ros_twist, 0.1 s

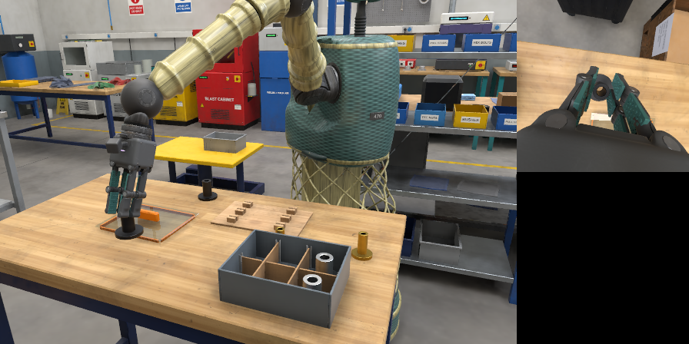R 651 -920 1017, 24 -28 -93, -77 -63 -1, 27. Base. Camera 1485 -887 1362, -90 29 -33, 31 95 -2

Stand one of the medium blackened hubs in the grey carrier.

twist: {linear: {x: 0.133, y: 0.150, z: 0.075}, angular: {x: -0.05, y: 0.02, z: 0.18}}
gripper: {position: 0.000}
cmd_vel: {linear: {x: 0.000, y: 0.000}, angular: {z: 0.00}}
